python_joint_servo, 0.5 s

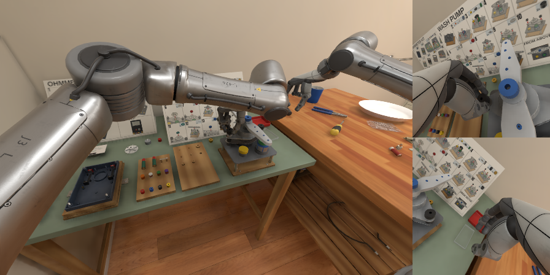R joints 61 87 -39 103 91 -70 16, 651 -449 198, 0 0 -100, 95 31 0, 30, tips 15 28 134, 25 74 135, 7 74 136, -11 44 72. L joints 113 8 -85 81 83 -100 129, 610 -188 139, 0 0 -100, -81 -59 0, 14, tips 16 -35 134, 26 -65 135, 7 -67 135, -11 -45 62. Torso joints 595. Base. Camera 142 -19 459, 80 -13 -59, -16 -99 0
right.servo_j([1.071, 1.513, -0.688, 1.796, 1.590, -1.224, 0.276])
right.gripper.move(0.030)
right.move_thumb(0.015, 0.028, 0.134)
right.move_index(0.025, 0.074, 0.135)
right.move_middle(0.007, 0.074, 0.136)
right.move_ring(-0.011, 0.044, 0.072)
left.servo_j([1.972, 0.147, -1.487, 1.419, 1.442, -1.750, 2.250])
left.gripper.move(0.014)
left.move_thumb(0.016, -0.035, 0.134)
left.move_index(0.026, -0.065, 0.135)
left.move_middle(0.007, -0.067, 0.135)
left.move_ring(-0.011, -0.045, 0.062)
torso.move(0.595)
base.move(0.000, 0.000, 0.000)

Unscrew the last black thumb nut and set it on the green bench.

right.servo_j([1.068, 1.514, -0.688, 1.798, 1.590, -1.221, 0.276])
right.gripper.move(0.029)
right.move_thumb(0.015, 0.028, 0.135)
right.move_index(0.025, 0.073, 0.135)
right.move_middle(0.007, 0.074, 0.135)
left.servo_j([2.001, 0.156, -1.505, 1.427, 1.469, -1.736, 2.244])
left.gripper.move(0.001)
left.move_thumb(0.018, -0.062, 0.124)
left.move_index(0.024, -0.053, 0.131)
left.move_middle(0.006, -0.053, 0.129)
left.move_ring(-0.011, -0.046, 0.060)
torso.move(0.596)
base.move(0.000, 0.000, -0.001)
